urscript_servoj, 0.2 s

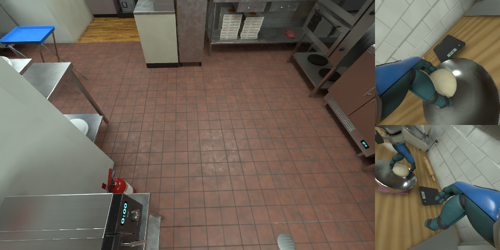R joints 55 66 -23 91 92 -78 -14, 622 -266 262, 6 7 -100, 70 71 9, 60, tips 15 9 124, 21 84 126, 4 84 125. L joints 49 14 -30 103 14 -106 46, 594 8 124, 0 0 -100, -100 -1 0, 72, tips 15 -1 125, 21 -88 125, 4 -89 125. Torso joints 640. Base. Camera -1541 599 838, 2 56 -83, 100 -4 -1
servoj([0.9610, 1.1485, -0.4022, 1.5855, 1.6067, -1.3614, -0.2476]) # right
rq_move(96) # right
set_thumb([0.015, 0.009, 0.124]) # right
set_index([0.021, 0.084, 0.126]) # right
set_middle([0.004, 0.084, 0.125]) # right
servoj([0.8552, 0.2388, -0.5257, 1.7950, 0.2481, -1.8543, 0.8054]) # left
rq_move(63) # left
set_thumb([0.015, -0.001, 0.125]) # left
set_index([0.021, -0.088, 0.125]) # left
set_middle([0.004, -0.089, 0.125]) # left
set_torso([0.640])
set_base([0.000, 0.000, 0.0000])

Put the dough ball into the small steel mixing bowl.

servoj([0.9619, 1.1486, -0.4022, 1.5864, 1.6066, -1.3619, -0.2464]) # right
rq_move(97) # right
servoj([0.8029, 0.2324, -0.5655, 1.7938, 0.2188, -1.8064, 0.8262]) # left
rq_move(70) # left
set_thumb([0.015, -0.003, 0.125]) # left
set_index([0.021, -0.087, 0.125]) # left
set_middle([0.004, -0.088, 0.125]) # left
set_base([0.000, 0.000, -0.0004])
